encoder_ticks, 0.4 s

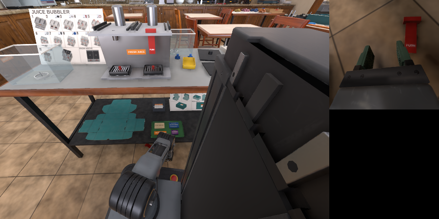R joints 104 106 65 86 60 9, 126 -407 38, 83 -22 -51, -25 -97 1, 56. Torso joints 18. Base. Head -83 43. Camera -50 84 1051, 9 -73 -68, -99 -12 0
3231,3256,2789,3022,2729,2153,56,18,0,0,2048,1102,2537

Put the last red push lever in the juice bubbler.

3226,3264,2773,3186,2706,2162,56,18,0,0,2048,1102,2537
